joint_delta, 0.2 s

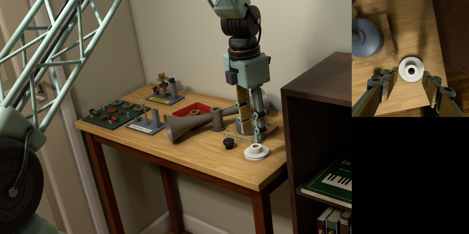R joints -11 55 90 1 34 -149, 879 170 86, 1 1 -100, -35 -94 -1, 60. Torso joints 221. Camera -179 -688 794, 60 68 -42, 68 -71 -17

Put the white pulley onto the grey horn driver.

R499505495490506505500
